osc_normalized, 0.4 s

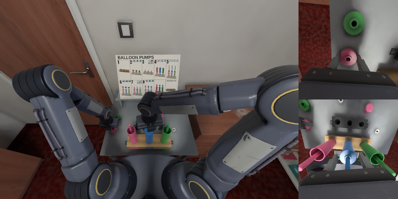R 274 -1 216, 0 0 -100, 17 -99 0, 67. L 363 256 22, 0 0 -100, -1 -100 0, 51. Base. Camera 49 1 744, 63 0 -78, 0 -100 0

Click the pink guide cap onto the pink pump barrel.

[0.026, -0.076, 0.472, 0.001, -0.001, -0.007, -0.22, -0.018, -0.031, 0.440, 0.000, 0.000, 0.000, 0.24, 0.000, 0.000, 0.000]
